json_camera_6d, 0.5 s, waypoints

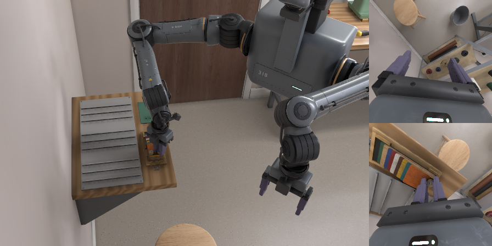R -99 108 1677, -5 70 71, 81 44 -38, 17. L 256 201 1112, -5 70 71, 83 42 -36, 94. Base. Camera 1331, 5 -70 -71
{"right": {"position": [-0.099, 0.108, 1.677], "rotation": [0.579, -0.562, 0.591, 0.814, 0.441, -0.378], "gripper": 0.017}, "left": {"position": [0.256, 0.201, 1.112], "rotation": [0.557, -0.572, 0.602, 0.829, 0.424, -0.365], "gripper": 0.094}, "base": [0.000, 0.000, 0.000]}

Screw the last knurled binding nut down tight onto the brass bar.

{"right": {"position": [-0.099, 0.108, 1.677], "rotation": [0.845, -0.353, 0.403, 0.533, 0.621, -0.574], "gripper": 0.008}, "left": {"position": [0.256, 0.201, 1.112], "rotation": [0.557, -0.572, 0.602, 0.829, 0.424, -0.365], "gripper": 0.094}, "base": [0.000, 0.000, 0.000]}
